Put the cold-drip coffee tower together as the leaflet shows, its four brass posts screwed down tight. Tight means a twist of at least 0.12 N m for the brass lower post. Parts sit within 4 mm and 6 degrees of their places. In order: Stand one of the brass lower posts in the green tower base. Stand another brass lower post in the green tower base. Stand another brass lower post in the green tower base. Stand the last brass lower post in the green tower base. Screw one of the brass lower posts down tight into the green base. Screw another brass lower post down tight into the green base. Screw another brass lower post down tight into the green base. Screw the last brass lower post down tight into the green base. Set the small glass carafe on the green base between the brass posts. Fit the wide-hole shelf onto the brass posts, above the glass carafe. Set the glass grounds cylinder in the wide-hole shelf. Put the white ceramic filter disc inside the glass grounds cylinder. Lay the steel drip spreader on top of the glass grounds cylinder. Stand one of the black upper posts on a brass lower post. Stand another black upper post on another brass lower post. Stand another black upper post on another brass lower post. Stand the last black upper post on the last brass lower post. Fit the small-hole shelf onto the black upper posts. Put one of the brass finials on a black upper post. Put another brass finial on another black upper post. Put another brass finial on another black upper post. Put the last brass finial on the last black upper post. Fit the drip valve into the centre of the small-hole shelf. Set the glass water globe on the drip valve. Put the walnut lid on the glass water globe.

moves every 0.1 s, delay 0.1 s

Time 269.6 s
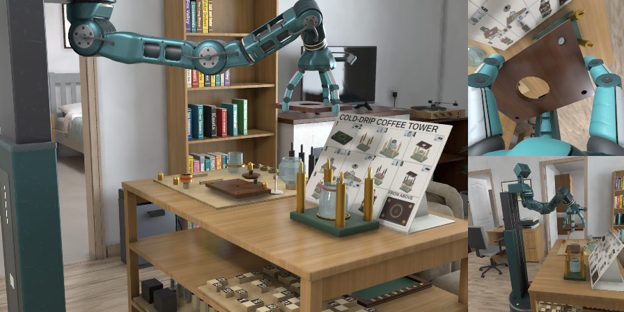C511 R553538630501600500452500412142t500418653i564537655m429541653e484506629

Rt498521504i484490503m524478505 B475501462
R496497495501501500500t498521504i484490503m524478505 B467501449
Rt498521504i484490503m523478505 B460502440
Rt498521504m523478505 B455503432
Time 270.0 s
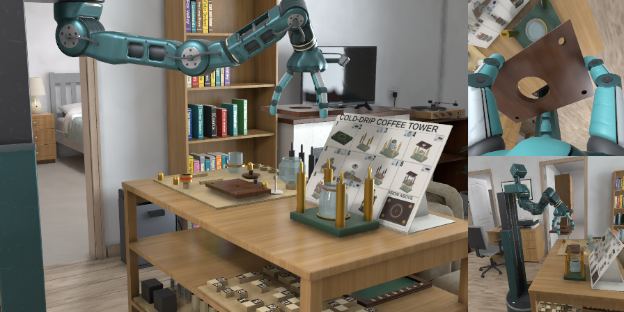C511 R538538601501600500440501420142t500418653i564537655m429541653e470506610

Rt498521504m523477505 B451503425
R499498500t498521504i484490503m523477505 B448504423
Rt498521504i484490503m523477505 B447504421
Rt498521504i484490503m523477505 B447504421
